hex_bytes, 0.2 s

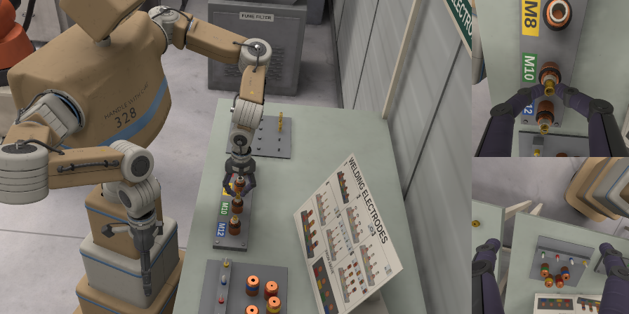R -168 970 724, 0 100 0, -12 0 99, 126, tips 0 -74 146, 0 74 147. L 49 1149 1133, -1 100 -2, 100 1 6, 10, tips 0 13 146, 0 -14 147. Base. Camera 1245, 2 66 75, 100 -4 0

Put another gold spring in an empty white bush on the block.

8008008008008008000008008008008008008008037FA83A800800800FFF800800800800800800800800800
